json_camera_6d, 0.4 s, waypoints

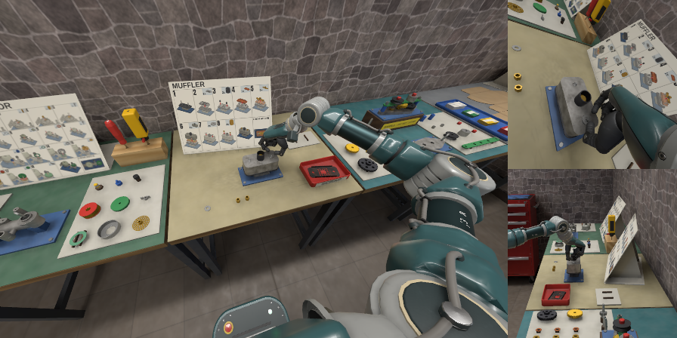R 69 -62 647, 0 66 75, -87 -37 33, 8, tips 18 30 107, 19 62 108, 7 44 63, -10 42 56, -22 42 51. Base. Head -16 49. Camera 546, 0 -66 -75
{"arm": {"position": [0.069, -0.062, 0.647], "rotation": [-0.497, 0.653, -0.571, -0.868, -0.375, 0.326], "gripper": 0.008, "thumb": [0.018, 0.030, 0.107], "index": [0.019, 0.062, 0.108], "middle": [0.007, 0.044, 0.063], "ring": [-0.010, 0.042, 0.056], "little": [-0.022, 0.042, 0.051]}, "base": [0.000, 0.000, 0.000], "head": [-0.280, 0.849]}

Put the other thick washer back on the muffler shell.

{"arm": {"position": [0.033, -0.061, 0.605], "rotation": [-0.532, 0.638, -0.557, -0.847, -0.399, 0.351], "gripper": 0.022, "thumb": [0.017, 0.021, 0.107], "index": [0.017, 0.072, 0.108], "middle": [0.007, 0.043, 0.072], "ring": [-0.010, 0.040, 0.064], "little": [-0.022, 0.040, 0.057]}, "base": [0.000, 0.000, -0.001], "head": [-0.279, 0.848]}
